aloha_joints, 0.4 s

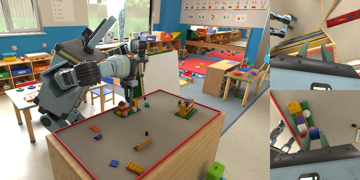R joints 148 45 -106 119 -72 84 21, 431 -187 132, 1 -1 -100, 76 -65 1, 30. L joints 131 59 -81 114 103 -104 -11, 450 291 166, 0 0 -100, 93 38 0, 42. Torso joints 368. Base. Camera 595 -1167 598, -12 92 -38, 99 14 2
[2.278, 1.034, -1.407, 1.985, 1.793, -1.820, -0.197, 0.39, 2.579, 0.780, -1.853, 2.081, -1.248, 1.473, 0.373, 0.28, 0.368, 0.000, 0.000, 0.000]

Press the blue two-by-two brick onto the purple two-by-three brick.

[2.278, 1.033, -1.407, 1.985, 1.793, -1.820, -0.195, 0.39, 2.525, 0.590, -1.839, 2.070, -1.268, 1.388, 0.513, 0.00, 0.368, 0.000, 0.000, 0.000]
